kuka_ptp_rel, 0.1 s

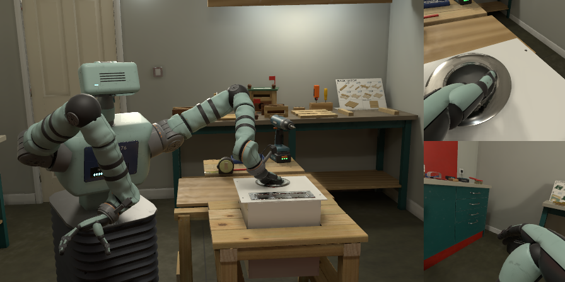R joints 139 17 -135 124 -112 100 20, 433 -186 829, 58 -33 -75, -29 -94 19, 81, tips 13 -19 99, 18 97 99, 3 98 101. L joints -25 126 21 120 103 -90 -120, 450 480 861, 63 28 -72, 73 -54 43, 0, tips 54 -82 65, 18 -48 75, 4 -48 68. Torso joints 139. Base. Camera 1513 -465 1337, -83 53 -20, 54 84 -3

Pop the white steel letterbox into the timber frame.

R: PTP_REL {A1 0.27, A2 0.14, A3 0.06, A4 0.17, A5 0.06, A6 0.06, A7 -0.06}
L: PTP_REL {A1 -2.65, A2 2.05, A3 -0.34, A4 -0.43, A5 -2.17, A6 3.73, A7 0.63}
L: GRIP(0.2)
SET_torso({t1 -1.0})
